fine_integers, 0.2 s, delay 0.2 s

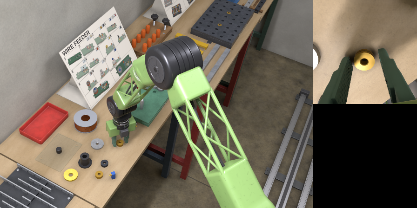R 882 47 5, 0 0 -100, -12 -99 0, 42. Base. Camera -18 574 1352, 55 -42 -72, -53 -85 9
88176,4721,527,31343,-1888,-34,4226,0,0,0

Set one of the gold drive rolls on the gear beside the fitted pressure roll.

88173,4725,447,31345,-1888,-36,1900,-4,6,1
